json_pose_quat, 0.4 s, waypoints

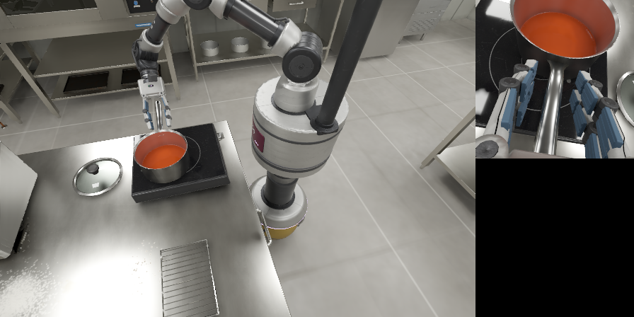R 519 -73 1004, 0 75 -67, 100 0 0, 52. Camera 397 643 1604, -15 -62 -77, -97 24 0
{"arm": {"position": [0.519, -0.073, 1.004], "rotation": [0.291, -0.645, -0.645, -0.288], "gripper": 0.052}}

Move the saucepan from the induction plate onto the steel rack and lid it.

{"arm": {"position": [0.519, -0.069, 0.990], "rotation": [0.293, -0.645, -0.643, -0.291]}}
